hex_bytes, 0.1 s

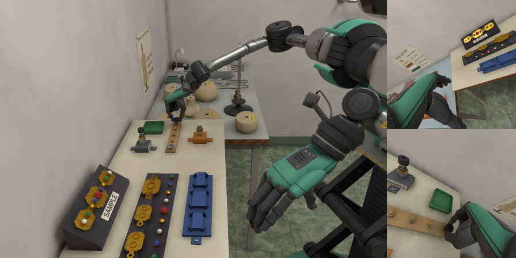R -93 531 1094, 1 100 0, -94 1 33, 6, tips 16 32 124, 16 61 126, 7 45 62, -10 43 56, -22 42 50. L 143 395 417, 0 100 0, 97 0 24, 96, tips 15 12 123, 21 -106 124, 4 -106 125, -12 -107 122, -28 -104 102. Base. Camera 1388, -2 47 88, 100 5 0

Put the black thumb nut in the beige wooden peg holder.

7FE80A817800800800FFF800800800800800800800800800800800800800800800800800800800800800000800800800800800800800800800800800800800800800800800800
